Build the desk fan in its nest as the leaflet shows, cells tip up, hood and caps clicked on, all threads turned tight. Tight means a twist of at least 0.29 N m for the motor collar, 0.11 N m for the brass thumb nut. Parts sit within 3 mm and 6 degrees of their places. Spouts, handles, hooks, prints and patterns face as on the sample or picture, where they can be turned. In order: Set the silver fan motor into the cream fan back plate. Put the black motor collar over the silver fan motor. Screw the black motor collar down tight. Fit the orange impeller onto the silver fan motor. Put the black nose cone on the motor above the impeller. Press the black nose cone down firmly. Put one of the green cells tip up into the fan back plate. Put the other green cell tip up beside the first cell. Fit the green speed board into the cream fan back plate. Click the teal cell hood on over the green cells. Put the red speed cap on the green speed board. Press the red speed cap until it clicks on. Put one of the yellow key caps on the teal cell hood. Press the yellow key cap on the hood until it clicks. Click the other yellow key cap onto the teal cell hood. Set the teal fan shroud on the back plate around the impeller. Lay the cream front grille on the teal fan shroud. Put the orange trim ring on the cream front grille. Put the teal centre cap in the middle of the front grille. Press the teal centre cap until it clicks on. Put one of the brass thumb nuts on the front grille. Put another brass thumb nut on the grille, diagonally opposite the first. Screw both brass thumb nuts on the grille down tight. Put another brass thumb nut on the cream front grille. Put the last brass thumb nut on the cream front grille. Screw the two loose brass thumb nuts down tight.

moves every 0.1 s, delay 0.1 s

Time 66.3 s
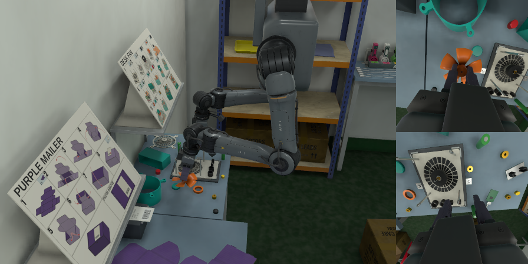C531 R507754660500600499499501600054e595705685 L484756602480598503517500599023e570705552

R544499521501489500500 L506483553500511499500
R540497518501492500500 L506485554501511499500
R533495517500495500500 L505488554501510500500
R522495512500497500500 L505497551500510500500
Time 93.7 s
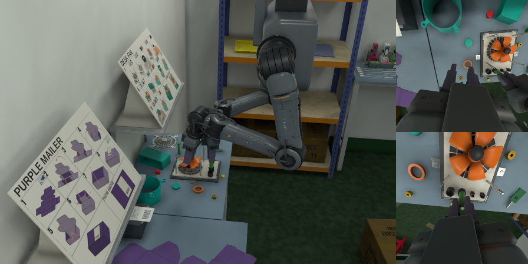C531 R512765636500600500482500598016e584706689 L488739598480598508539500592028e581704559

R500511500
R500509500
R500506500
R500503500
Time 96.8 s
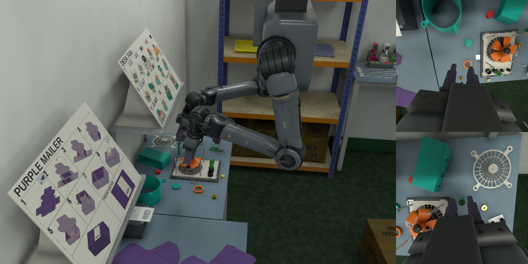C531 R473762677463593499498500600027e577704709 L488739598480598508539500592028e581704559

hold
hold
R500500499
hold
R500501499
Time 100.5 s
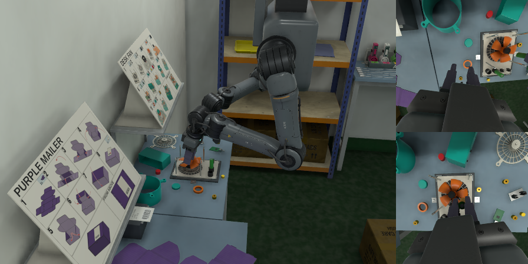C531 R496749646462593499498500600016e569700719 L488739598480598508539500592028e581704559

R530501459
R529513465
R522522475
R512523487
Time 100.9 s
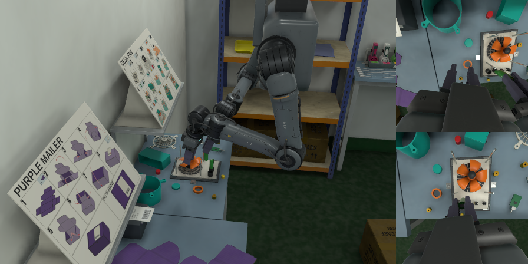C531 R508752629462593499498500600016e555698716 L488739598480598508539500592028e581704559

R504519495
R501513499
R501508500
R500506500
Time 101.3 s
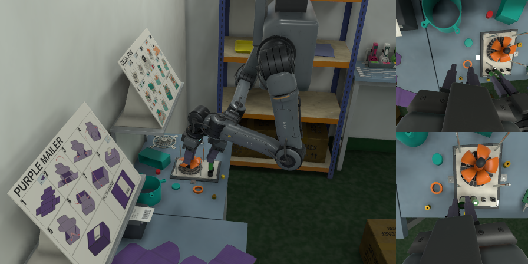C531 R510760627463593499498500600016e555699714 L488739598480598508539500592028e581704559

R500504500
R500502500
hold
hold
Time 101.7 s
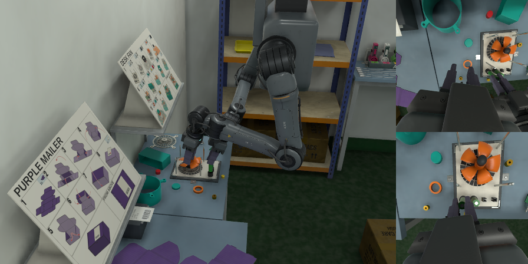C531 R510761627463593499498500600016e555699714 L488739598480598508539500592028e581704559

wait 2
R500500499501500500500
R500501499
R500505499
R500509500
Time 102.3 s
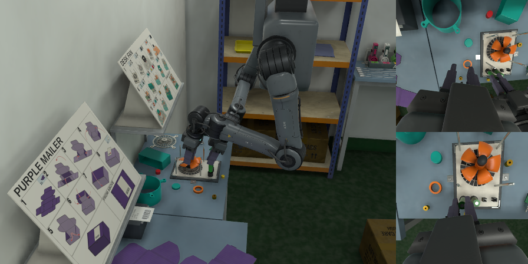C531 R510762627463593500498500600016e555699714 L488739598480598508539500592028e581704559

R500510500
R500510499
R500509499
R500507500
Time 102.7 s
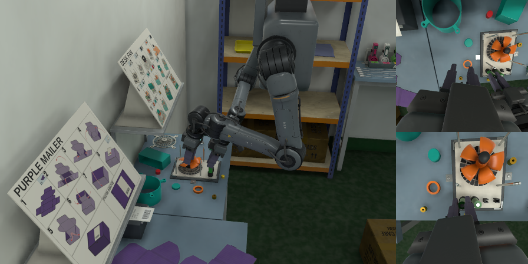C531 R510767627463593500498499600016e555699713 L488739598480598508539500592028e581704559

hold
hold
R500502500500500499510
hold
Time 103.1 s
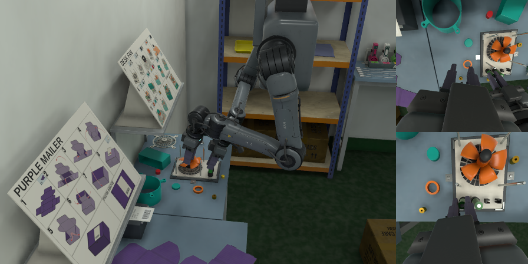C531 R510767627463593499498500600016e556700712 L488739598480598508539500592028e581704559

hold
hold
hold
hold
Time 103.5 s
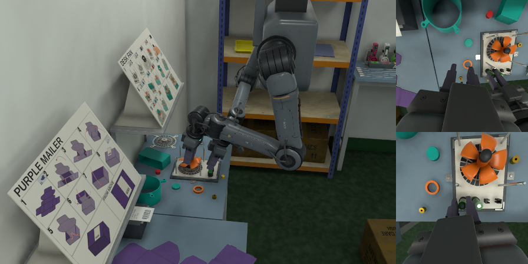C531 R510768627463593500498500600026e556700712 L488739598480598508539500592028e581704559

R500497501
R500491501
R501484500
R501476500
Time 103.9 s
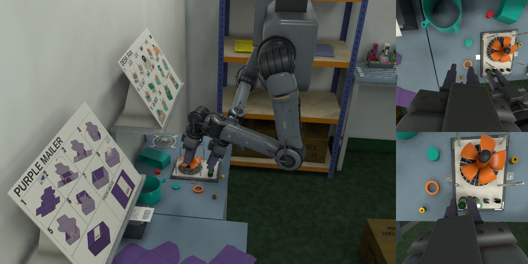C531 R510765627463593499498500600026e556700713 L488739598480598508539500592028e581704559

R501474509500502499500
R503477524498506496500
R505488537497510493500
R507501545497512491500
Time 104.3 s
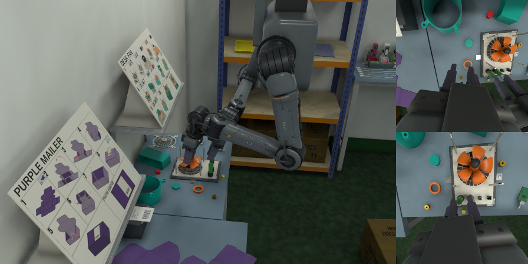C531 R511754634467595499504502600026e568700718 L488739598480598508539500592028e581704559

R506510548496513491500
R506513549497513492500
R506513549498513492500
R505513549498513491500
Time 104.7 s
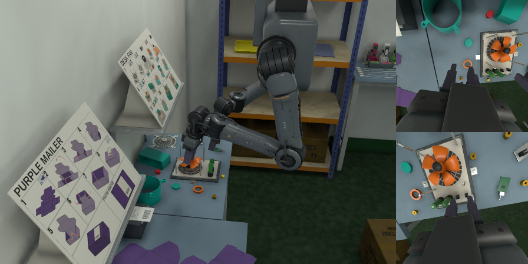C531 R514758655481598500524505597026e597701711 L488739598480598508539500592028e581704559

R506514549499513491500
R507515549499514491500
R506519544500513492500
R505525533500510494500
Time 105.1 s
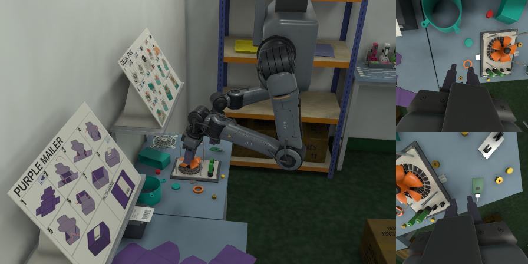C531 R517765677495600499544503590026e608701693 L488739598480598508539500592028e581704559

R502525521500506496500
R500521510
R499515503501501500500
R499510500
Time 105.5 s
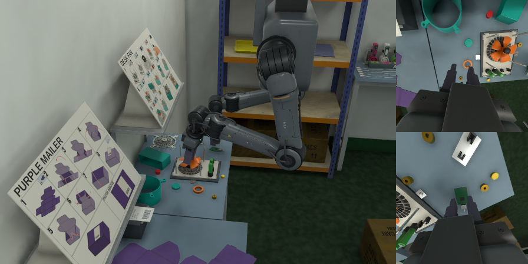C531 R518775685500600500550500586026e606702689 L488739598480598508539500592028e581704559

R500506500
hold
hold
hold
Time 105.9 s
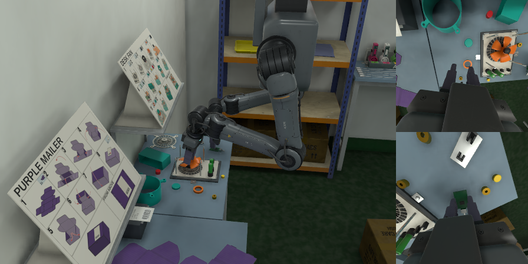C531 R518777685500600500551500586026e606702689 L488739598480598508539500592028e581704559

R500500499500500500517
hold
hold
hold
hold
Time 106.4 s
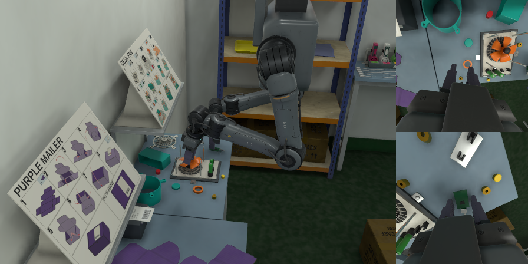C531 R518777685500600500551500586043e606702689 L488739598480598508539500592028e581704559

hold
R500501500
R500503499500499500500
R500505498
R500506499
R500507500
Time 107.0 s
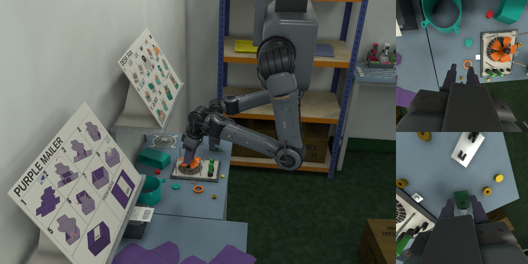C531 R518779685500600500550500587043e606702689 L488739598480598508539500592028e581704559

R499507500
R500506500
R500504500
R500502500
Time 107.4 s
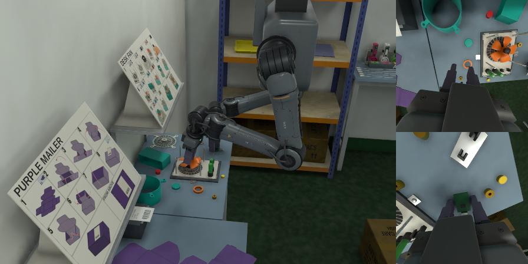C531 R518782685500600500550500587043e605703689 L488739598480598508539500592028e581704559

hold
hold
R500500500500500500493 L500500500500500500497
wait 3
R500500500500500500493
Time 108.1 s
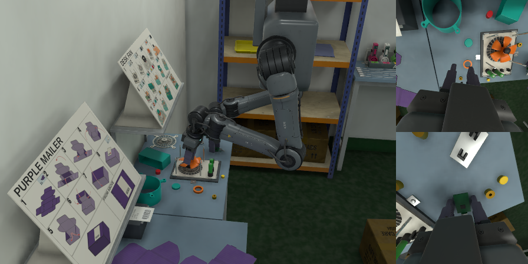C531 R518782685500600500550500587036e605703689 L488739598480598508539500592025e581704559

hold
R500500500500500500493
hold
R500499500 L500499500
R500495500 L501494501
R499491502500501499500 L503489505501501501500
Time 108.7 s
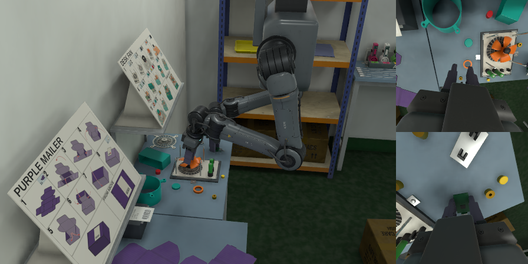C531 R518781685500600500550500587033e605703689 L488738598480598508539500592025e581704559

R494487508500505496500 L509487518504502503500
R491482513500509492500 L516489531508504505500
R494475513501511491500 L521497540510505507500
R500470512501512490500 L524505546511506508500
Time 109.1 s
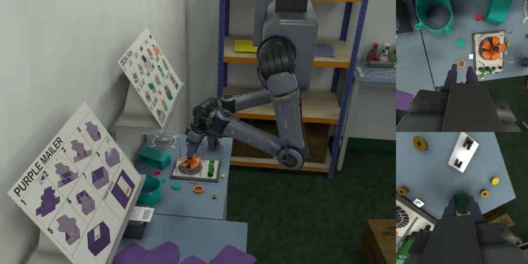C531 R515773689509600500560494580033e599704689 L494734610473594519544494590025e586703556

R500472514502512490500e483504503 L525510548511506509500
R496478514502512491500e480504503 L525511549512506509500
R496485510501509493500 L525512547512507509500e466494460
R499490506501505495500 L527512548512506509500e476498484
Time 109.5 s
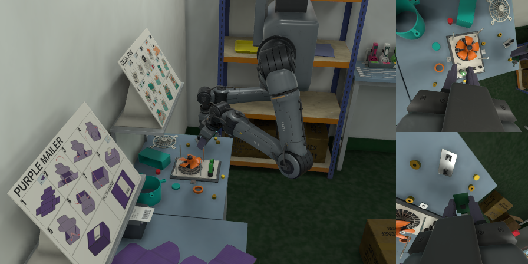C531 R514763694521598500570485570033e592706690 L503737629465587535552487584025e575700536

R502495504 L529512547511506510500e488502501
L527511546511506511500
L525511546511505510500
L525511546511505510500
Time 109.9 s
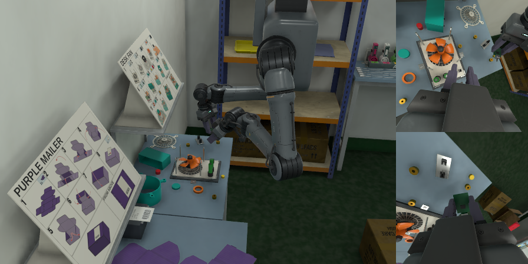C531 R514761696524597500572482568033e591706691 L515743650456573552562482577025e574702540

L524511547510505511500
L522512546510504510500
L515513544509503509500
L508514540506503507500
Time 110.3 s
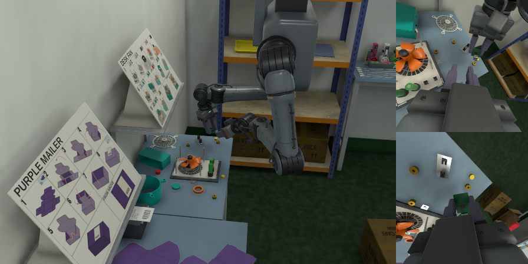C531 R514761696524597500571482568033e591706691 L525748670449557565569482570025e577704552

L500513530504502504500e492505525
L496510519
L495507509
L496504505
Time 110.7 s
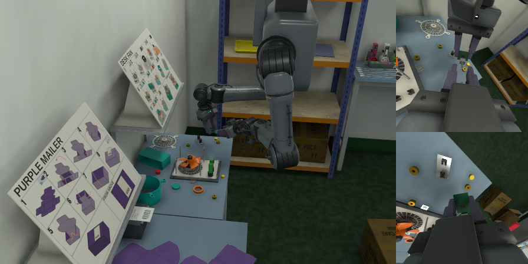C531 R514761696524597500571482568033e591706691 L525753682448550569572482568025e574706561

hold
L499500501
hold
hold
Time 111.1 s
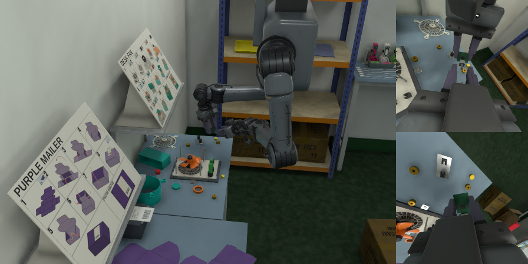C531 R514761695524597500571482568033e591706691 L524754683448551569572482567025e574706562

L498502502
L496503505
L494504508
L493506509
L493507509
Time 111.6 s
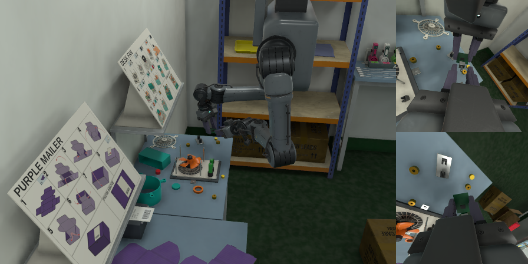C531 R514761696524597500571482568033e591706691 L522756686448551569572482567025e572706565

L494507509
L494506507
L495504506
hold
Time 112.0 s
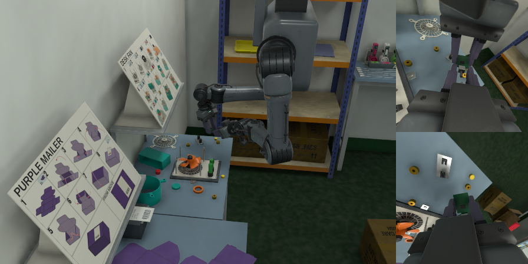C531 R514761696524597500571482568033e591706691 L519758689448551569572482567025e570706569

L500501501
hold
L500500500
L500499500500500501493
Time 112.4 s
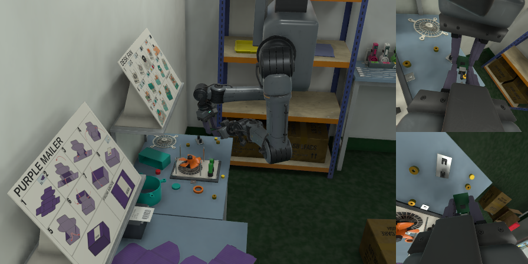C531 R514761695524597500571482568033e591706691 L519759690448551569572482567025e570706570

L500500500
hold
hold
L499499500500500500493
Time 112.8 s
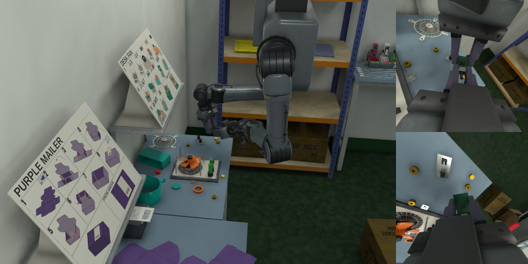C531 R514761696524597500571482568033e591706691 L519759690448550569572483567018e570706570

hold
hold
L500500500
L500500500500499500494
L500500500500499500504
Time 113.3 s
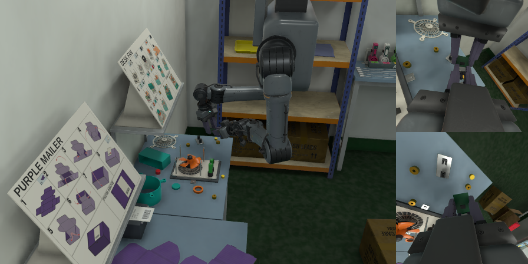C531 R514761695524597500571482568033e591706691 L519758690448550569572483568015e570706570

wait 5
R500500500500501500528
hold
hold
hold
hold
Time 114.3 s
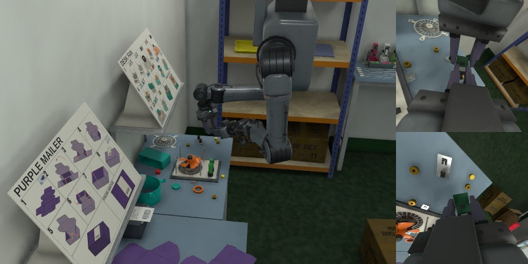C531 R514761695524597500572482567051e591706691 L519758690447550568571483568015e570706570

hold
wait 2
R499497500
R498492500
R496485500500499500500
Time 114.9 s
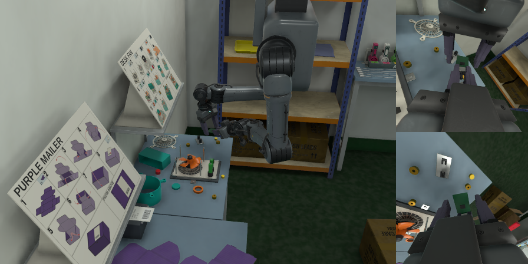C531 R514760695524597500572482567061e591706691 L519758690447550568571483568015e571706570

R494478500
R494479500500496503500 L499499497500500499500
R496489499500491507500 L498496491
R498497498500488509500 L499494482500500495500
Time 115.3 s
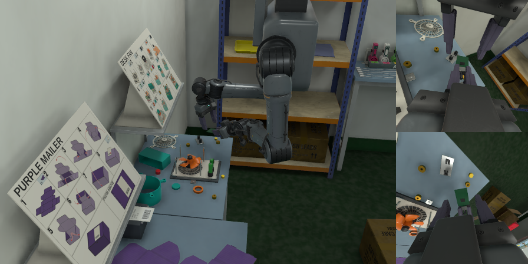C531 R512752696520598501569485571061e591706691 L518758689448551568571482568015e571706568

R499500498500486510500 L500491472499499490500
R498501499500486510500 L500489467498498487500
R498501500500486509500 L503490468497498485500e503497471
R498500500501485509500 L503491471496497484500e502497478
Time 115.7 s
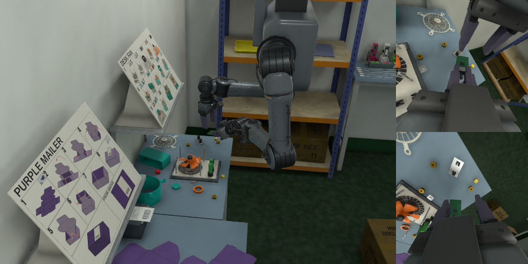C531 R511752695505600504554494584061e599704691 L519754676455560566566472570015e572705555

R497500500501485509500 L503493475495496483500
R497498501502485508500 L505495480494496484500
R496496502502485507500 L505495484493495485500
R494492503501485505500 L504497489491494486500
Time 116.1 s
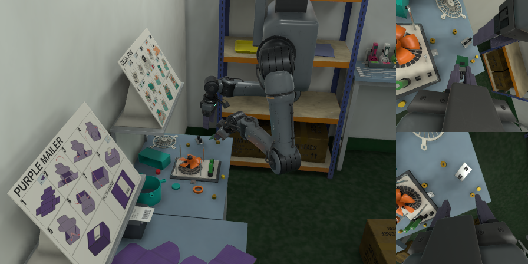C531 R509751695490599505531498595061e605703691 L521751665470576557552463577015e575704552

R491488504500484503500 L503499495489495487500
R489486504500483502500 L502500498488495488500
R489485503499483501500 L501501500487495489500
R491485501499484502500 L500502500487495489500
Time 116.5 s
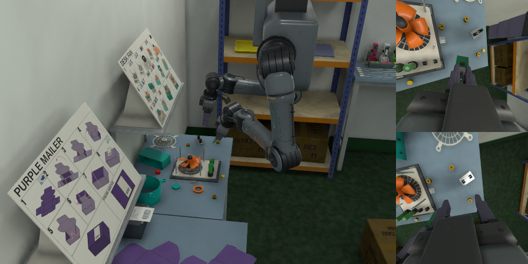C531 R506746697486599502509499600061e601704681 L522750664480588543540467586015e572706561

R493487498500485505500 L497502498487495489500
R494489498500488506500 L496503495487495489500
R494489499500493503500 L495503492487495489500
R494490499500497502500 L492503488488495488500
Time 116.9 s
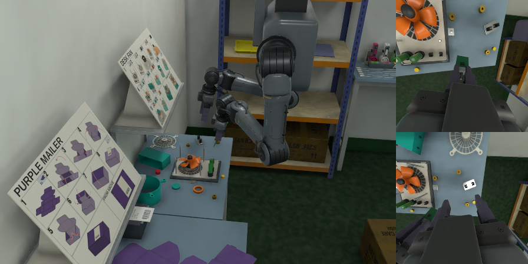C531 R503741696480598498488500599061e599703673 L521752662493597523528479594015e564707571

L491503485488496487500
L492503482488496487500
L490504480489496487500
L489506480490496488500
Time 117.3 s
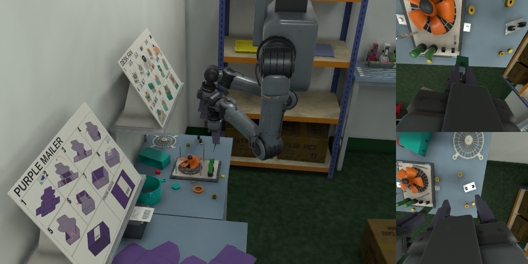C531 R502739696478598498487499599061e598703672 L517753655512599506519492598015e561706579

L492509482492497490500
L495510487495498493500
L498508494
L499507499499500500500
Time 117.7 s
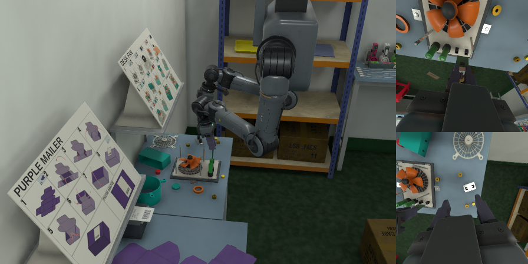C531 R501739696478598498487499599061e598703672 L514757648526597497514499599015e559705582

L500506501
L500504501
L500502500
hold
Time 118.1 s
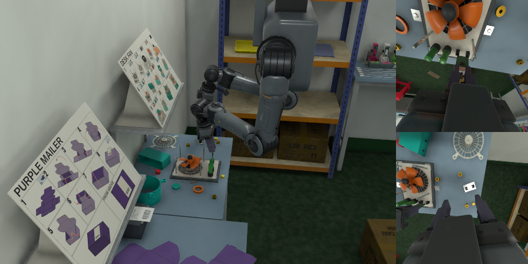C531 R501739696478598498487499599061e598703672 L514759648525597496514500599015e559705582

hold
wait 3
L500501499
L500505499
L500509499
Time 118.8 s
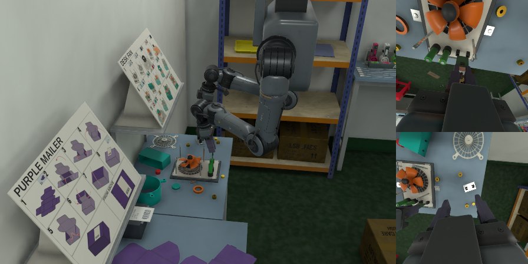C531 R501739696478598498487499599061e598703672 L514760648525597496514500599015e559705582

L500512500
L500513500
L500512500
L500510500
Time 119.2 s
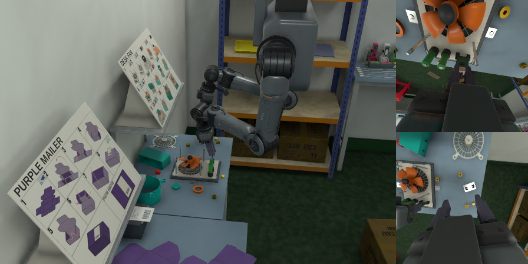C531 R501739696478598498487499599061e598703672 L514764648526597496514500599015e560705583

hold
L500504500
hold
hold
L500503500501500500535
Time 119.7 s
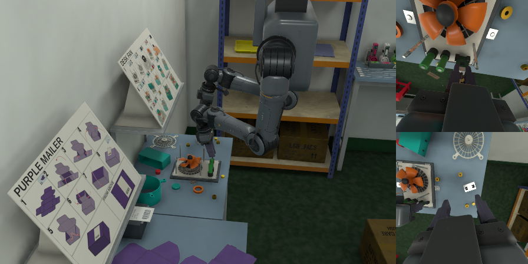C531 R502739696478598498487499599061e598703672 L514765648526597496514500599015e560705584

hold
hold
hold
hold
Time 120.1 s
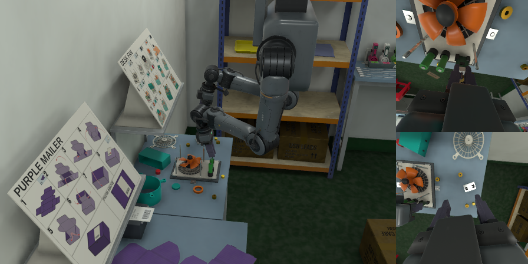C531 R501739696478598498487499599061e598703672 L514766648526596497514500599026e560705584

hold
hold
hold
L500499500
L500494500
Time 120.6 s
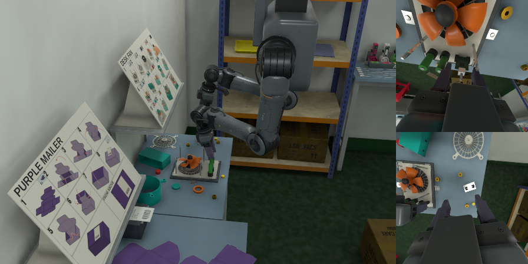C531 R501739696478598498487499599061e598703672 L514766648526597497514499599050e560705584

L500488499
L500480500
L498475501500500501500
L487475504501501506500
